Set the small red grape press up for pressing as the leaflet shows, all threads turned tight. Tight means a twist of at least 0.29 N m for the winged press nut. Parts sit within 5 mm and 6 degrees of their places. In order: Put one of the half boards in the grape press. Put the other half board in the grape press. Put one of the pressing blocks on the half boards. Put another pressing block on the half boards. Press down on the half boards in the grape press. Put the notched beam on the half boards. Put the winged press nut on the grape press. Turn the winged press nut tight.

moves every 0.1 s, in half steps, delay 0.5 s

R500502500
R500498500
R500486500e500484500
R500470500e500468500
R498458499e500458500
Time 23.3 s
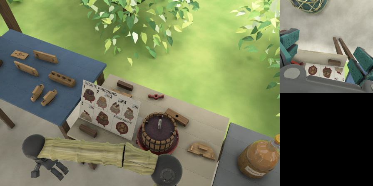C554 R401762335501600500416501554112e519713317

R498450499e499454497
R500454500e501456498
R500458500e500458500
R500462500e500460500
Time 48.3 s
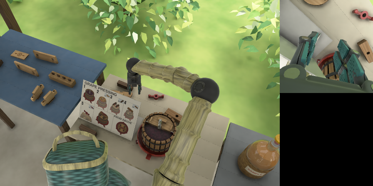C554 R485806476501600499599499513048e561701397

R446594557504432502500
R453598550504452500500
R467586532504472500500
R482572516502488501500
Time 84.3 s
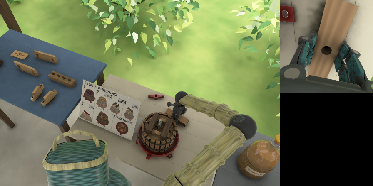C554 R561858459500600501557499582048e610732370

R465386459498490499500
R457390452498490499500
R452396443498490499500
R447404436498490499500
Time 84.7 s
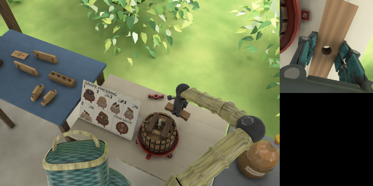C554 R559836457500600501554499584048e612724364

R441412430497490501500
R435424423
R432434419498496499500
R430454419
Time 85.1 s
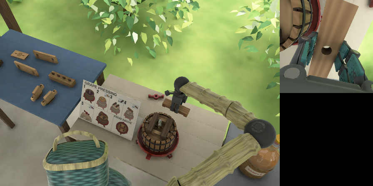C554 R552812448500600501548499588048e614714354

R435478423
R453508446
R474528469
R488526488e505514509
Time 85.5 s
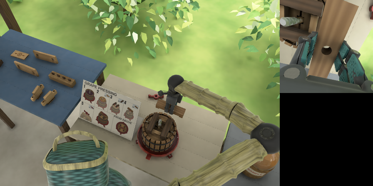C554 R539793433500600500543500591048e615705345

R495510496499500502500e506512502
hold
hold
hold
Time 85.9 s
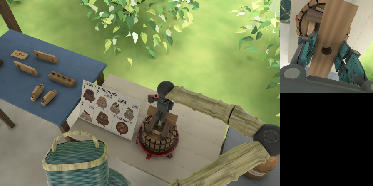C554 R527787418501600500542499591048e614700341

hold
R500504500
R502506501
R502510501
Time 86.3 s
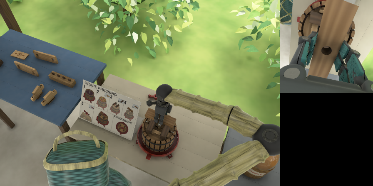C554 R525790417500600500542500591048e614701342

R500512500
R500512500
R498510499
R498512499
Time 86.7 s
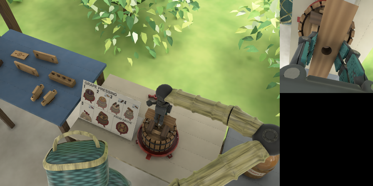C554 R525790417500600500542500591048e614701342

R498512499
R500512500
R500512500
R498512499
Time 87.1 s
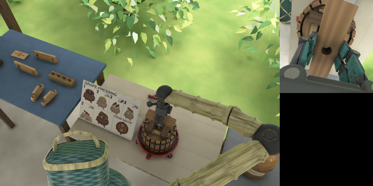C554 R526793417500600500542500591048e615702343

R498512499
R500512500
R500512500
R498510499
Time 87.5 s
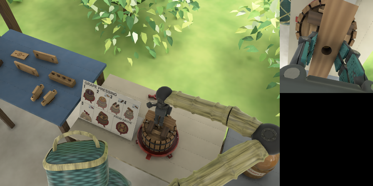C554 R526795417500600500541500591048e615703344

R498510499
R498512499
R498512499
R500512500
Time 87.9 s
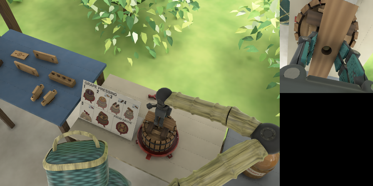C554 R526798417500600500541500591048e615704345

R500512500
R498512499
R498512499
R498512499
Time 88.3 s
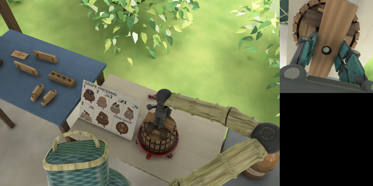C554 R526800417500600500541500591048e615704345

R498510499
R500510500
R500512500
R500512500
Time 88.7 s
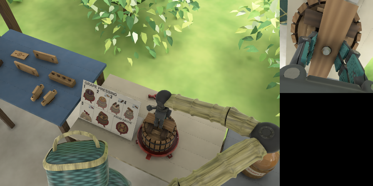C554 R526803417500600500541500591048e614705347

R498512499
R498512499
R498512499
R498500499
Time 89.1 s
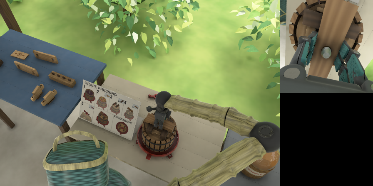C554 R526805417500600500541500591048e614706347

hold
hold
hold
hold
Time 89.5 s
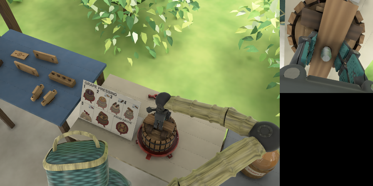C554 R526807417500600500542500591048e614706348

hold
R500502500500500500510
R500502500500500500509
hold
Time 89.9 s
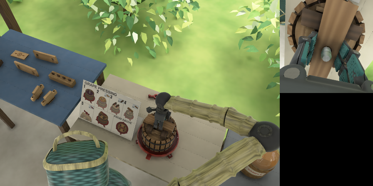C554 R526807417500600500541500591048e614706348

hold
R498482499
R500450500
R499426513
R497418533500496500500
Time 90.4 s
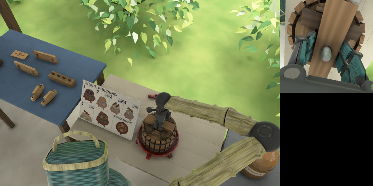C554 R526807417500600500541500591057e614706348

R498440566500492500500
R498482599501490498500
R498522618501486498500
R499548621500484500500
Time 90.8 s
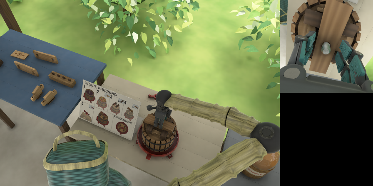C554 R526800417500600500541500591057e615705346

R499564615502484501509
R498574612503482499500
R497582610503482499500
R498586608503482499500
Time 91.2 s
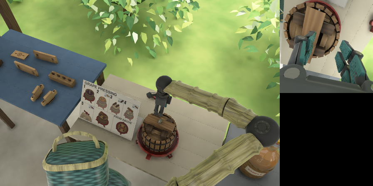C554 R526790433500600500536500593057e610700350

R500588604504484500500
R499590600504484500500
R500594598503482499500
R498598597502482501500
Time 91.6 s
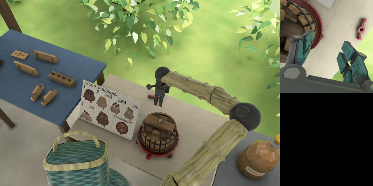C554 R526804458500600499523501597066e600706369

R498598592504486502500
R498598586504490500500
R500590567503494499500
R499576543503496499500
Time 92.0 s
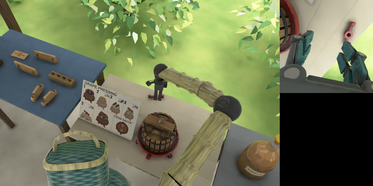C554 R526822480500600499511501599066e590718386

R500552522
R501524507
R499506502
hold
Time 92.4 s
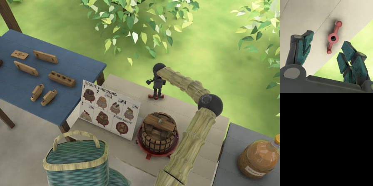C554 R526842500499600499501501600066e578735400

hold
R500522500
R500542500501502498500
R498554499
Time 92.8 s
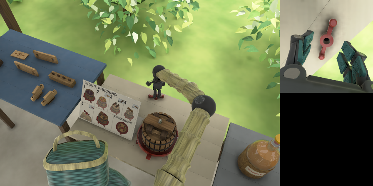C554 R526851504500600500500500600066e573744405

R500550500
R501536498
R501524498502500501460
R500514500502500501460
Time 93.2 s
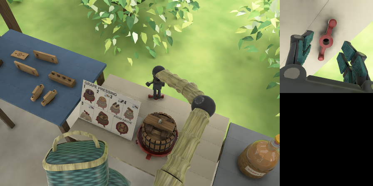C554 R526854504500600500500500600066e573745405

R500508500500500500460
R498502499500500500460
R498500499500500500490
R498500499500500500490
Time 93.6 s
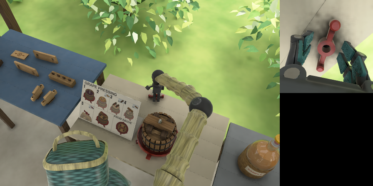C554 R526863504500600500501500600066e571750407

R500500500500500500490
hold
hold
hold
hold
